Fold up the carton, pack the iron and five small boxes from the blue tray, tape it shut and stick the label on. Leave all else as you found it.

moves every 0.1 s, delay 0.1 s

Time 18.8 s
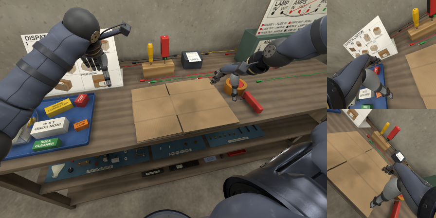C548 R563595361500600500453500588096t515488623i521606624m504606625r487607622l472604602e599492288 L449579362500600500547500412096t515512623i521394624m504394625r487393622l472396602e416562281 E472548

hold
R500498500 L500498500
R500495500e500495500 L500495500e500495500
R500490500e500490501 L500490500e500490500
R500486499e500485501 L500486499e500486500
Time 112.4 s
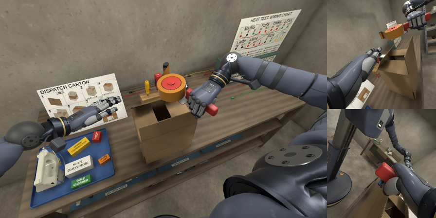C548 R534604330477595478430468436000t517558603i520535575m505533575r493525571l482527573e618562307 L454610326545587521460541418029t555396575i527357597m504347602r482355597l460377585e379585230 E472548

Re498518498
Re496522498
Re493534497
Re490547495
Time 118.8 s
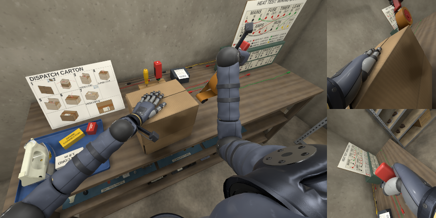C548 R583577409499519598593536494000t517558603i520535575m505533575r492525571l482527572e563619309 L492628354520588544465548419030t555396574i527356597m504346601r483355597l460378585e419610257 E472548

hold
Lt498499501
hold
R499500502 Lt499500501i500503503
R491500506498499500500 L496512501t500500501
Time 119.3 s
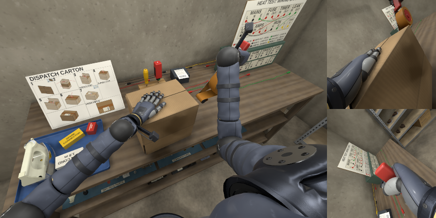C548 R583577409499519598593536494000t517558603i520535575m505533575r492525571l482527572e563619310 L492628354520588544466548419029t554396574i527357597m504346602r482355597l460378585e419611257 E472548

R481500511498497500500 Lt501501501
R476501513499496501500
R475500514499496501500 Lt501501500
R477500511499497501500 Lt499500500
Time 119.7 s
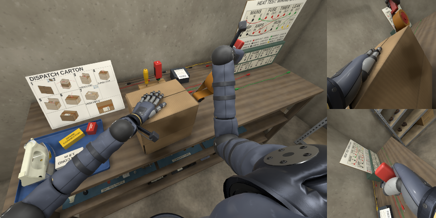C548 R576577413495519598593536498000t517558603i520535575m505533575r492525571l482527572e559618311 L492628354520588544466548419030t556396574i527357597m504346602r482355597l460378585e418611257 E472548

R480500507499498500500
R483501501 Lt499500501
R485500497499499501500e497502499
R487500495e498502498
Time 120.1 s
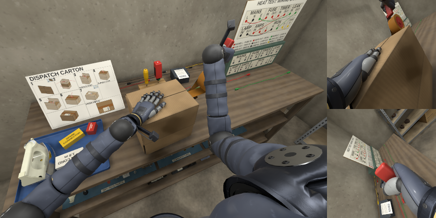C548 R567577415492519598594535500000t517558603i520535575m505533575r492525571l482527572e555617313 L492628354520588543466548419029t554396574i528357597m504346602r482355597l460378585e418611257 E472548

R489500496 Lt501500501
R490501498
R494501499t505521478
Rt505521476
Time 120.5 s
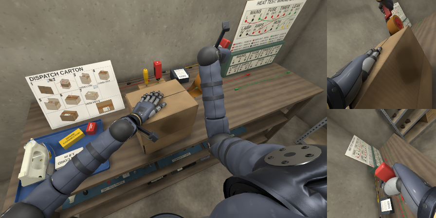C548 R563577413492518598594534502000t517559603i520535575m505534575r492526571l482527573e554618312 L492628354520588544465548419030t557397574i526357597m504346602r482355597l460378585e418611257 E472548

Rt504521475
Rt504520475 Lt498500501
R494501499t505520475 Lt498499501
R491501497t505520474 Lt501501501i500502503
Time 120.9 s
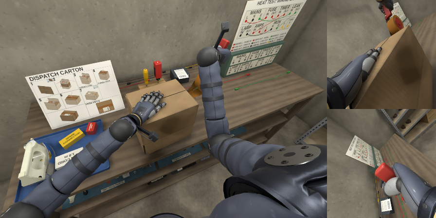C548 R563577413492518598594533502000t516559600i520535574m504533574r492526571l481527573e554618311 L492628354520588544465548419029t554396574i528357597m504346602r482355597l460378585e418611257 E472548

R492501498
R494501500 Lt502501500i499502503
Li499501502
Li498503503
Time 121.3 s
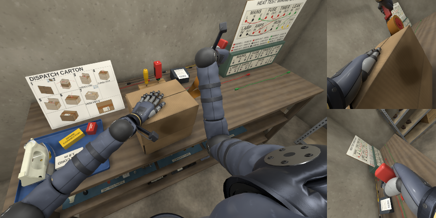C548 R561577412491518598594533502000t516559599i520534574m504533574r492526571l481528573e553619311 L492628354520588544466548419029t553395575i528356597m504346602r482355597l460378585e418611257 E472548

hold
R498496501496501505500 Li498502501
R500490502496501506500
R501486502496501506500
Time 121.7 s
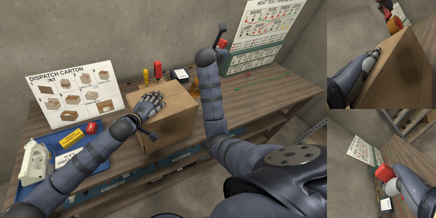C548 R561576412491518598594533502000t517559599i520534574m504533574r492526571l481528573e553618311 L492628354520588544466548419028t553395574i527358599m504346602r483355597l460378585e418611257 E472548

R501485502496501506500 Li498500500
R500485502496501507500 Lt503501501i498500499
R501485502 Li498500499
R501483502497501503500 Lt504502501i498500499
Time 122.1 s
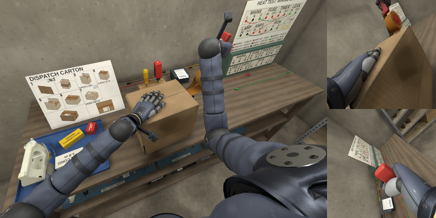C548 R562570413491519598593536502000t517559599i520534574m504533574r492526571l481528573e552614316 L492628354520588544465548419028t554395574i527358599m504346602r483355597l460378585e418610257 E472548

R501481503499501499500e503489511 Li499500498
R498481501501501496500 Lt503501500i500499497
R495481498502500494500 Li500498496
R489482496502500493500 Li500497495
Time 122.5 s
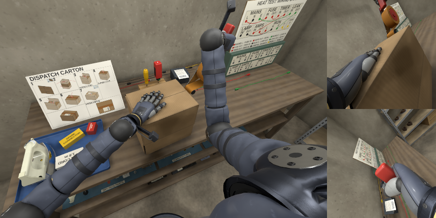C548 R563562413492517598595532502000t517559599i520534574m504533574r492525571l481527572e553611320 L492628354520588543465548419029t556396575i526357598m504346602r483355597l460378585e418611257 E472548

R484484494502501493500 Lt502501501i500497494
R481486493503501492500 Li500497494
R481486493504500491500 Lt502502501i500497494m500500499
R481486493503500492500 Li501496492l501500500
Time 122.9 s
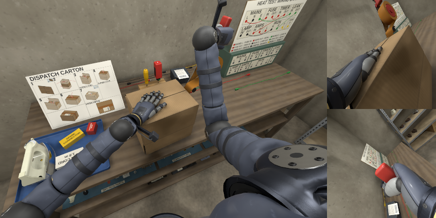C548 R557554410495513599598520503000t517559599i520534574m504533574r492525571l481527572e552610321 L492628354520588543465548419031t558397574i526355595m504346601r482355597l460377585e419611257 E472548

R482485493503500492500e502499502 Lt500501501i501496493m500501501
R482485493504500491500 Li501497493r499501501
R482486493503500491500 Li501498495r499501502
R480489492503499492500 Li500501501m499502503
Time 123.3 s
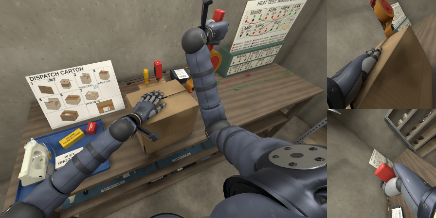C548 R549547406496506600600506504000t517559599i520534574m504533574r492525571l481527572e553609321 L492628354520588544465548419033t557397574i527353592m505345600r483354596l461377584e419610257 E472548

R478492491504499492500 Lt501500500i500502502
R478496491503500491500 Li500502502m499503503r499500500l499501501
R478499491503500491500 Li500501501r499501501l499501501
R477500491503500492500e502504497 Lt498500501i500501501r500501501l500500501
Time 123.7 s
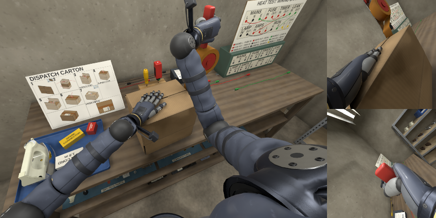C548 R540543402496501600600493504000t517559599i520534574m504533574r492525571l481527572e551610321 L492628354520588544465548419031t558397574i526355595m504346602r482354597l460377585e418611257 E472548

R477499492503500492500 Li501501501m500502502
R477499492503500492500 Lt497499501r501499499
R477500491503500492500 Li501500499m500502502r501500500
R479502491503500492500 Li501501500
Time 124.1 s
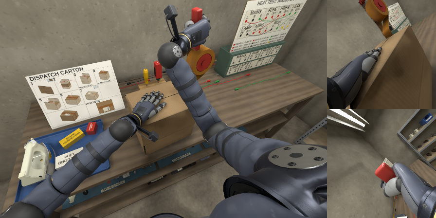C548 R530542397496495600598481503000t517559599i520534574m504533574r492525571l481527572e550611319 L492628354520588544465548419029t556396574i526357597m504347602r482355597l460377585e418610257 E472548

R481504493503500493500 Li501500499m500502503
R488508497 Lt497499501i501500498
R495512501500499498500 Li501499497m501501502l500500499
R499510502 Lt498500501i502498496m501501501
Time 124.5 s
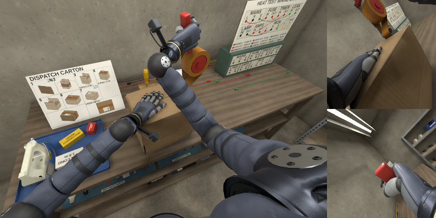C548 R522544393496491599596472502000t517559599i520534574m504533574r492525571l481527572e549613317 L492628354520588544465548419029t557396574i526357598m504347603r483355598l460377586e419611257 E472548

R500504502500500498500 Lt497499501i502498495m501500500l500501500
Li502497494m501500500l499499498
Li501496493
hold
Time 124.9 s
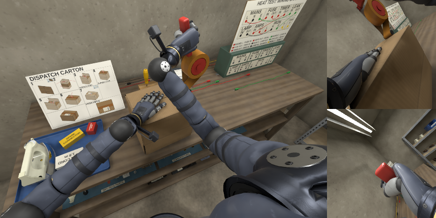C548 R522546393495490599596471502000t517559599i520534574m504533574r492525571l481527572e550614316 L492628354520588544465548419029t556396574i527356597m504347602r483355598l460378587e418611257 E472548

R500501502499500499500 Lt499500501i500498497l500498497
R500502501 Li499499499m501500500
R500506501 Ll500498496
R499508502 Lt500501501l500499496
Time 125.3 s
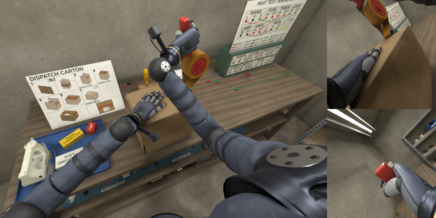C548 R522547393495490599595470502000t517559599i520534574m504533574r492525571l481527572e551615316 L492628354519588543465548419030t555396574i527355596m504347602r483355597l460378587e418610257 E472548

R499508503e505501499
Lm499500500l500499498
Lm499500500l500500501
Lt500500501l500502503
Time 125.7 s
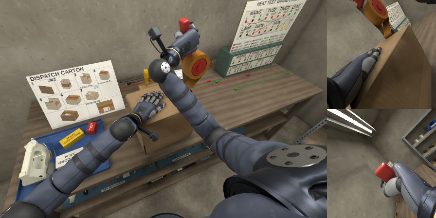C548 R522547393495491599595470502000t517559599i520534574m504533574r492525571l481527572e552615317 L492628354519588543465547419031t555396574i527354594m505346602r483355597l460377583e419610258 E472548

R496507503 Ll500501502
R489507499
R482507496
R478506495
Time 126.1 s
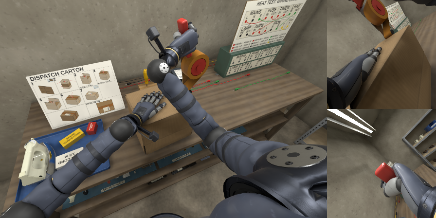C548 R520547392495491599595470502000t517559599i520534574m504533574r492525571l481527572e550615316 L492628354519588543465547419031t556396574i527354594m504346602r483355597l460377585e418611258 E472548

R478506494 L497507502t500501501
R478506494 L497498502
R482506495 L496489497500501501500
R489505498 L494485485500504501500
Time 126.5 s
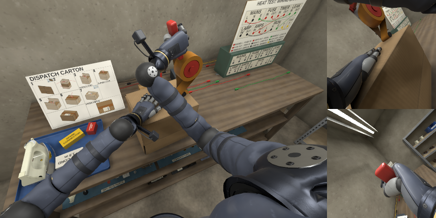C548 R511547388495491599595468502000t517559599i520534574m504533574r492525571l481527572e542615315 L492627353519589542465546419031t555397575i527354594m504346602r483355597l460377585e417609257 E472548

R496505500 L491487473499508501500t500499499
Re502501500 L489493466498510502500
R495505499 L488497463497511502500
R485505495 L488499462496511502500
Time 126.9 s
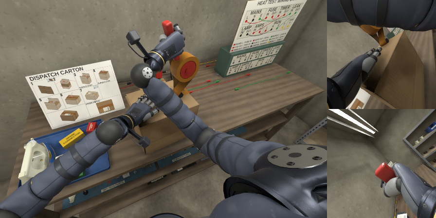C548 R509547387495491599595468502000t517559599i520534574m504533574r492525571l481527572e541614315 L488622341521590539454544423031t556396574i527354594m504346602r483355597l460377585e405605251 E472548

R476505490e489495503 L488501464496511501500t501500500
R472505488e490493506 L490506469497509501500
R473505489e484495501 L493513478498506501500
R474506489e479498496 L497520490498504500500t499500500
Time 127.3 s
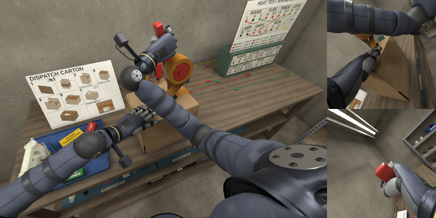C548 R501547383495491599595468502000t517559599i520534574m504533574r492525571l481527572e538612317 L484622327524591533444540428031t557396574i527354594m504346602r483355597l460377585e396601245 E472548

R474506489e479499494 L499520498
R473505489e479498494 L500513500m500501500r499500500
R472505489e478498494 Li500501501m501503503r500502502l500500499
R473506489e478498494 Lt499499500r500503504
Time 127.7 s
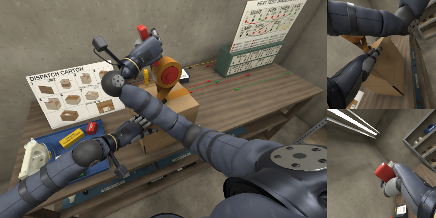C548 R488547376495491599595468502000t517559599i520534574m504533574r492525571l481527572e526611315 L483628324526591532442542430033t556396574i527353592m504343597r482352594l460376584e395603242 E472548

R473506490 Lt501500500i501503503m501503504r500504505l500501502
R473506490 Lt501500500i501504504r500504504l500501502
R473505489e481494495 Lt499500500i500505506m501504505r500505506l500502502
R473505489e486488503 Lt501500500i500506507m501505506r500505506l501503503
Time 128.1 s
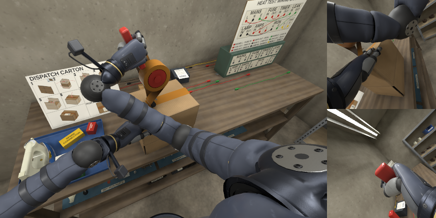C548 R478547372495491599595468502000t517559599i520534574m504533574r492525571l481527572e519609313 L483628324526591533442542430033t557396574i527353592m504343597r482352594l460376583e395603241 E472548

R473506490e488483508 Lt500501500i500506507m501505506r500505506l501505505
R473506490e488481509 Lt500500501m501505506r500505505l500501500
R481500494499500503500e490478512 Lt499500500m501505507r500505505l500500499
R499485503497500507500e495478514 Li500505506m501505507l500499498
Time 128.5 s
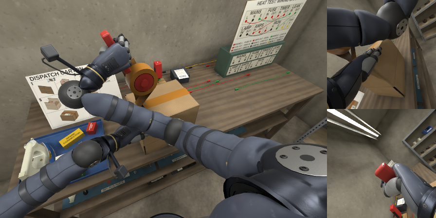C548 R467547366495491599595468502000t517559599i520534574m504533574r492525571l481527572e513602316 L483627324526590534442543431031t556397574i527356595m504345600r483355597l461379587e394603241 E472548

R515470511496498510500e499481513 Ll500500498
R520462512495493511500e501484511 Ll499500498
R515466510494486510500 L499509500495499503500r499505505l499500497
R503478508494479506500 Li499506506l499499496
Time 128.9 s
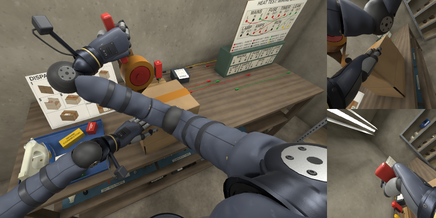C548 R471535369488497599598483511000t517559599i520534574m504533574r492525571l481527572e513593322 L483627324527590534442543431031t555396574i528356596m505346601r483355597l461378587e395603241 E472548

R495490506496479503500 Ll499499496
R495497503498488502500 Lr499505506l500500499
Li499506507m500506505r499504505l500500502
Lr499505506l500500502
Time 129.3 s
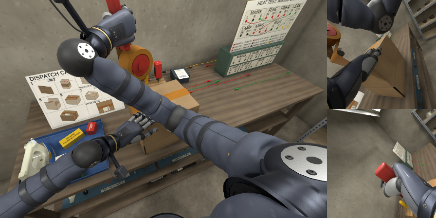C548 R469531370466500594593489534000t517559599i520534574m504533574r492525571l481527572e514594322 L483627324527590534442543431030t555396574i527356596m505346601r483355597l460377583e395603241 E472548

Li498506507m500505504r499505505l500501503
Lm500506505r499505505l500500501
R500501501499500499500 Lm500505505
R500501503 Lm500504504l500500499
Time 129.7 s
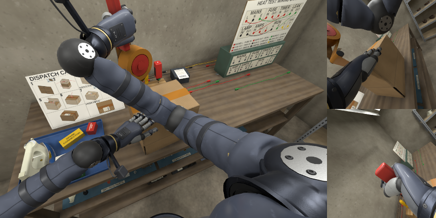C548 R469531370465500594593489534000t517559599i520534574m504533574r492525571l481527572e514594322 L483627324527590534442543431030t555396574i527356596m504346601r482355597l460377586e395603241 E472548

R500501504 Li499507507l500499498
hold
Ll500499499
Li499507508m501504505
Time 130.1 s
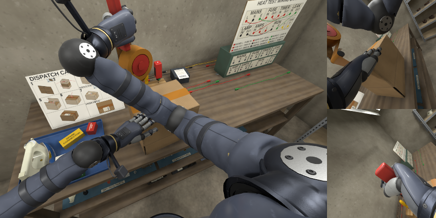C548 R469531371465500594593489534000t517559599i520534574m504533574r492525571l481527572e515594322 L483627324527590534442543431030t555396574i527356596m504346600r482355597l460378586e395603241 E472548

Ll500499498
R497500501499493500500 Lm501505506l500498497
R491500503497482501500e511507502 Lm501506507
R488499504496474502500e514509502 Li499507507m500506507l500499499
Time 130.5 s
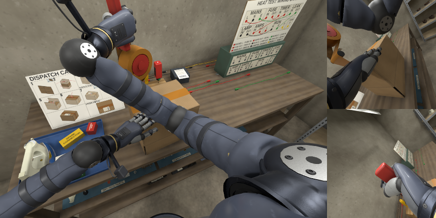C548 R468531371461500592592489538000t517559599i520534574m504533574r492525571l481527572e516595322 L484627324527590534442543431030t555396574i527356596m504346601r482355597l460378586e395603241 E472548

R487499504496472502500e521506507 Lm500508508
R485501502496471501500e533497517 Lm500507508r499504505l500501500
R483502500496471500500e539491521 Li499507508l500500499
R482503497496471500500e533494514
